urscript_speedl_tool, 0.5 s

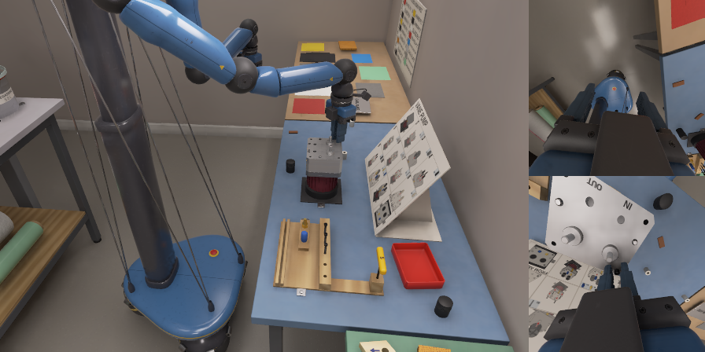R 227 642 1099, 0 100 0, -51 0 86, 16. L -76 648 1621, 0 100 0, 81 0 -59, 77. Base. Camera 1650, -2 59 81, 100 3 0

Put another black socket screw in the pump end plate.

speedl(in_tool([0.000, -0.002, -0.026, 0.00, 0.00, -0.02]), a=5) # right
rq_move(211) # right
speedl(in_tool([0.000, 0.000, 0.000, 0.00, 0.00, 0.00]), a=5) # left
rq_move(45) # left
set_base([0.000, 0.000, 0.000])
